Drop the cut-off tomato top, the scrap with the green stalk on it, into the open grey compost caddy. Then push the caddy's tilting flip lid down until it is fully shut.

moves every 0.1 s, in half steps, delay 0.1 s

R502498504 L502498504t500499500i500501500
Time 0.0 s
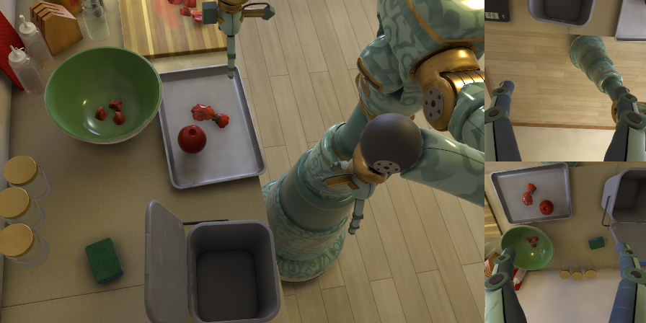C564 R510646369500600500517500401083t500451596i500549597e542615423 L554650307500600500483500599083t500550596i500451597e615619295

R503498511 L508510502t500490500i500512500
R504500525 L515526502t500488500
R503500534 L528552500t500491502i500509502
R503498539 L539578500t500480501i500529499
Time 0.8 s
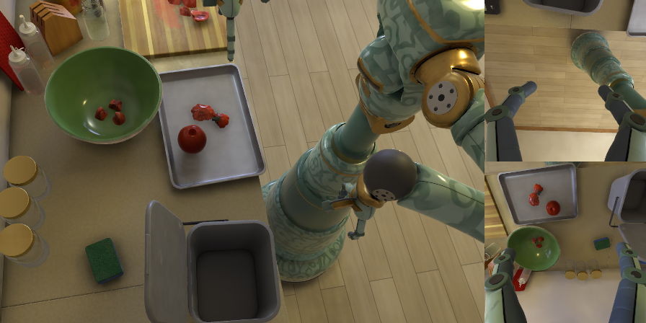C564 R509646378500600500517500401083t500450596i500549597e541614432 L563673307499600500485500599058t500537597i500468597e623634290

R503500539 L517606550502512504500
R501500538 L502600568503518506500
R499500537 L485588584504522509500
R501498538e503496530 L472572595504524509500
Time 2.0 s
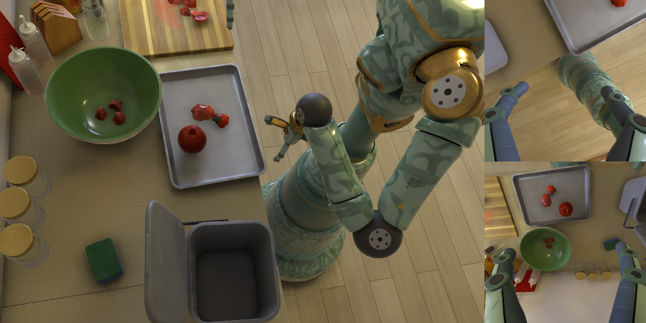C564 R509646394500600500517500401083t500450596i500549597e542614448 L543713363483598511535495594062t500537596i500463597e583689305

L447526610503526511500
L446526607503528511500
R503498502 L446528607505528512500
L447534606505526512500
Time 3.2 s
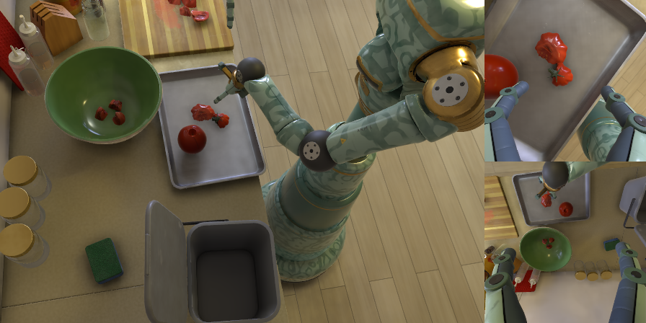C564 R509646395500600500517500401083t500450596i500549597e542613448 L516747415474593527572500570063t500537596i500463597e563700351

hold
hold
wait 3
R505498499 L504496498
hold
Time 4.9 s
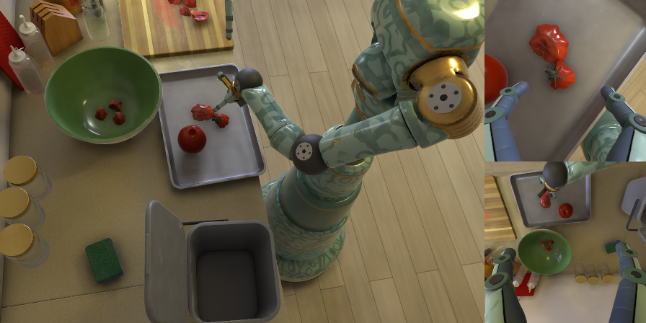C564 R509654395501600500517500401083t500450596i500549597e535634448 L516757414474593527572500570063t500537596i500463597e559703350

R505528499e494548490 L504526500e484520495
L504510498e486506496
hold
L503498499
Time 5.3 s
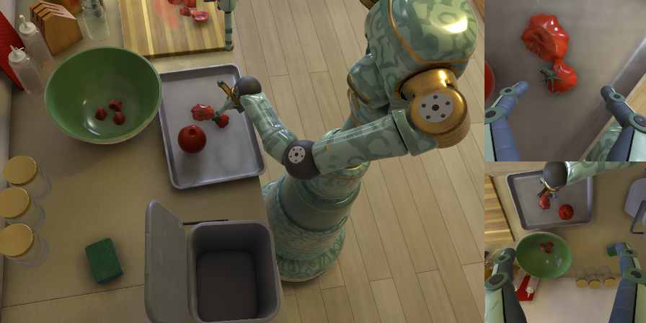C564 R509661395500600500517500401083t500450596i500549597e533646446 L516764414474593527572500570063t500537596i500463597e556707349

hold
hold
L501508498
L501520498
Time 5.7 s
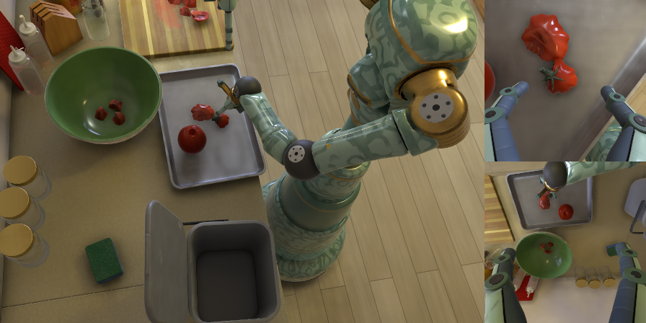C564 R509661395500600500517500401083t500450596i500549597e533645446 L516764414474593527572500570063t500537596i500463597e556707349

L502534497500502500500
L502542497
L501544498
L501542498
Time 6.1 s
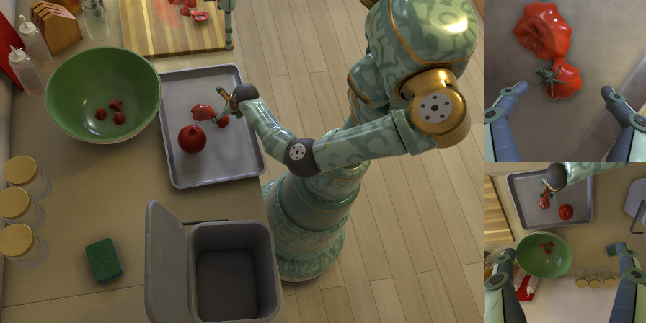C564 R509661395500600500517500401083t500450596i500549597e533645446 L516772414474593527572500569063t500537596i500463597e558709351

L503532499
L504522498
hold
hold
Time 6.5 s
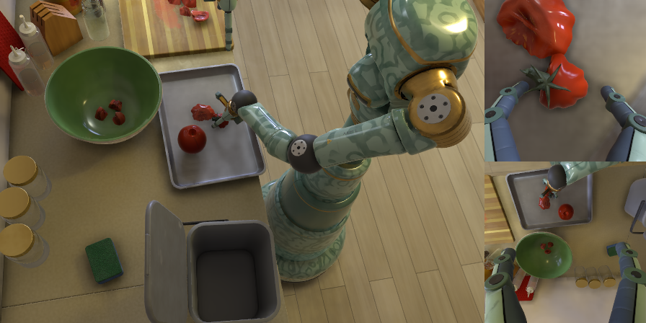C564 R509661395500600500517500401083t500450596i500549597e533645446 L516778414474593527573500569063t500537596i500463597e560712355

hold
Lt500485500i500512500
hold
Lt500488500i500512500
Lt500496500i500512500
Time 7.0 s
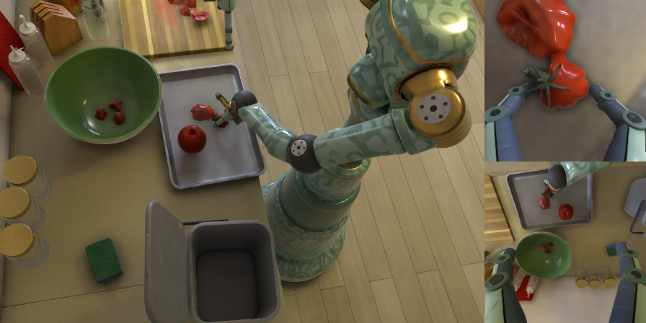C564 R509661395500600500517500401083t500450596i500549597e533645446 L516778414474593527572500569041t500524596i500472597e560712355

Li500512500
Lt500497500i500505500
Lt500495500i500505500
Li500504500
L503500499t500494500
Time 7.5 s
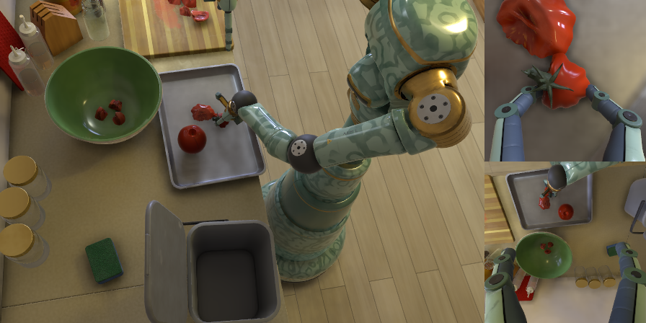C564 R509661395500600500517500401083t500450596i500549597e533645446 L516778414474593527572500569029t500521597i500481597e560712355

hold
Lt500496499i500505499
Lt500494498i500510497
L503492499
L504480498
L503462495
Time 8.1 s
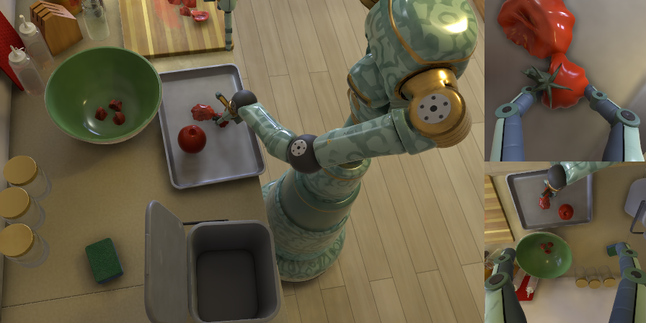C564 R509661395500600500517500401083t500450596i500549597e533645446 L516777414474593527572500569027t500520597i500482597e559711355

L502446492
L502440485
L502438480
L505448480
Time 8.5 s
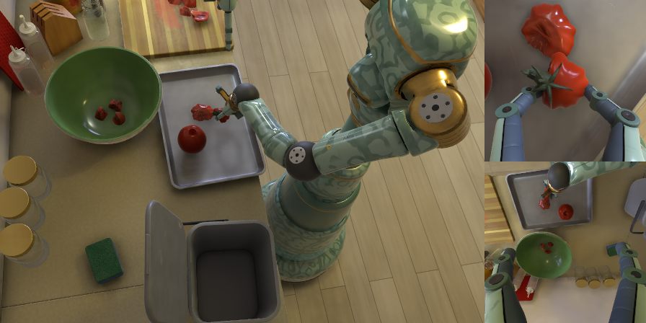C564 R509661395500600500517500401083t500450596i500549597e533645446 L515766412474593527572500569027t500520597i500482597e557708349

L505462484
L504476489
hold
hold
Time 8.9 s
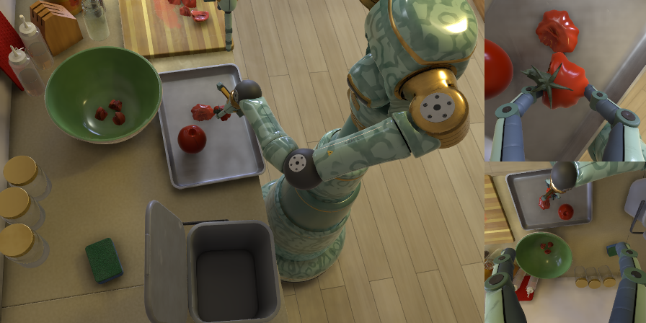C564 R509661394500600500517500401083t500450596i500549597e533645446 L516759409474593527572500569027t500520597i500482597e555705343

hold
hold
hold
L502500501
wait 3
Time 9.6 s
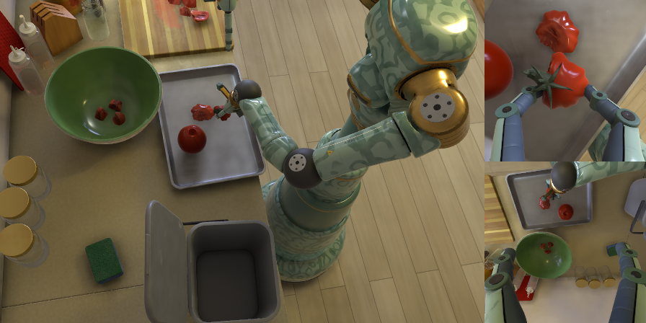C564 R509661395500600500517500401083t500450596i500549597e533645446 L516760409474593527572500569027t500520597i500482597e555705343

L504490486500496500500
L506480471498492499500
L505470452496488500500
L507462437494484499500
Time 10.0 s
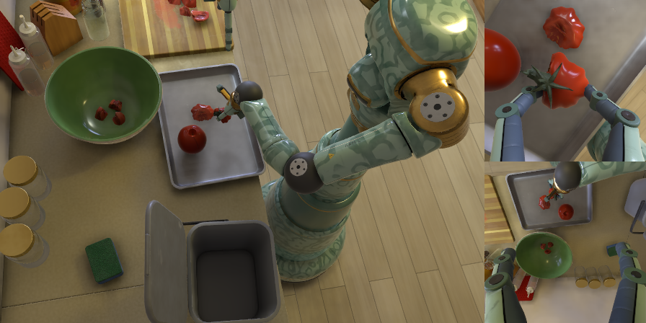C564 R509661395500600500517500401083t500450596i500549597e533645446 L516757405474593525570500572027t500520597i500482597e556704340

L507452421494478499500
L508446407494474499500
L510444401491472499500
L510442401491472499500
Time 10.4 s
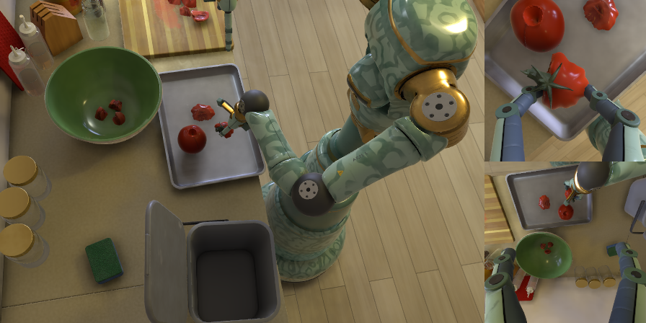C564 R509661394500600500517500401083t500450596i500549597e533645446 L517747387471594516557504582027t500520597i500482597e558699327

L508442400491472499500
L509444398489472498500
L509446398490470497500
L509448398492470498500
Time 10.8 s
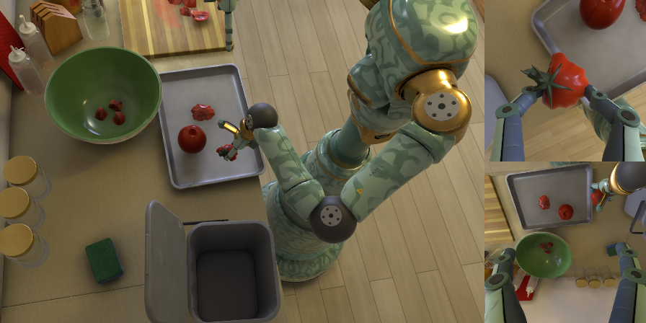C564 R510661394500600500517500401083t500450596i500549597e533645446 L518735365470595503538510592027t500520597i500482597e564691312

L508452396491472499500
L508454396491472499500
L508458396491470499500
L507464393489470498500
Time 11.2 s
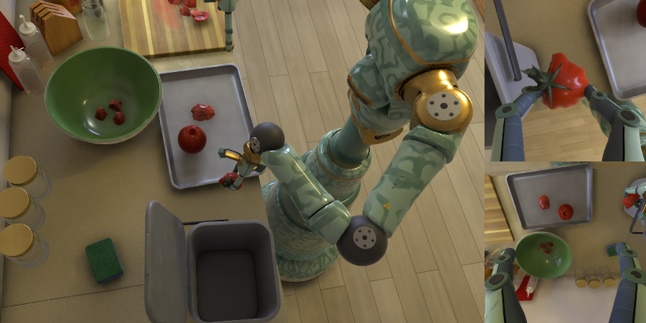C564 R510661394500600500517500401083t500450596i500549597e533645446 L520725342471595491518515597027t500520597i500482597e573683300

R503500502 L507476390489470498500
L508490388489472498500
L508508391491474499500
L509524398493478500500
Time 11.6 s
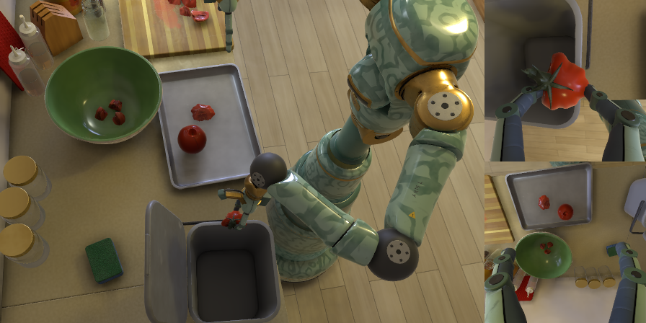C564 R510661394500600500517500401083t500450596i500549597e533645446 L521722318476595478497522598027t500520597i500482597e583678293

L508534416496484500500
L506538439497490498500
L505534461
L503526479497498501500
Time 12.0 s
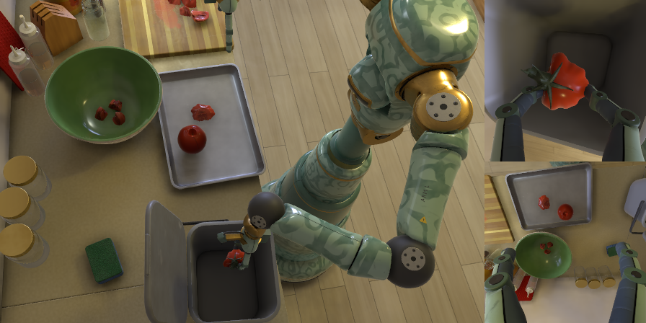C564 R510661394500600500517500401083t500450596i500549597e533645446 L522729301479594473487525596027t500520597i500482597e589679291

L502512492
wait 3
L502498504
L504498505
L503498506
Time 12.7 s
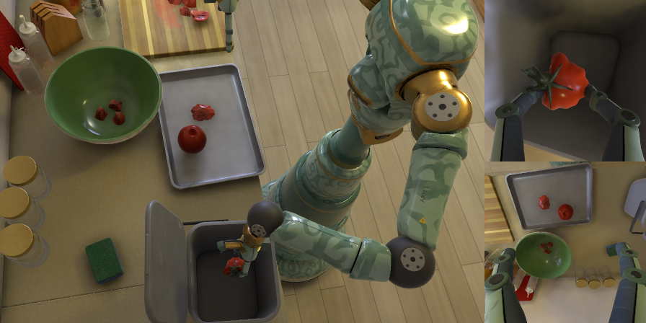C564 R510661394500600500517500401083t500450596i500549597e533645446 L522732299479594472486526596027t500520597i500482597e590680291

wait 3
Lt500495499i500507498
Lt500504500i500497500
Lt500513500i500486500
Lt500516500i500482500
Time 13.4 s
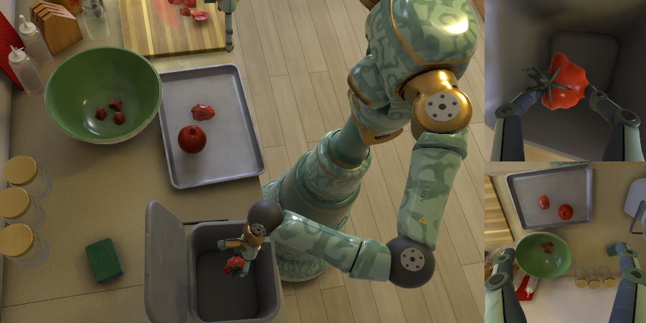C564 R510661394500600500517500401083t500450596i500549597e533645446 L522732300479594472486526596028t500521597i500481597e590680291

hold
hold
hold
hold
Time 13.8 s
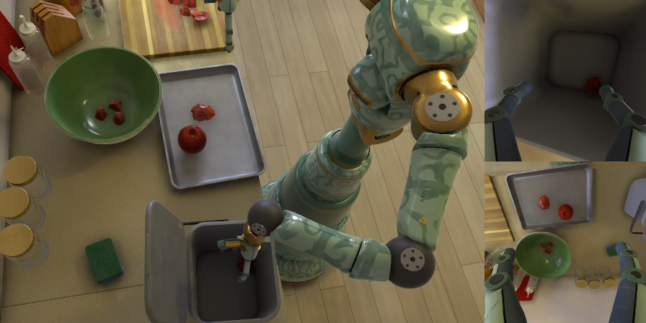C564 R510661394500600500517500401083t500450596i500549597e533645446 L522732300479594472486526596060t500536597i500465597e590680291

hold
hold
hold
L493486512494502499500t500494500i500505500
L482474522486504496500t500488500i500511500
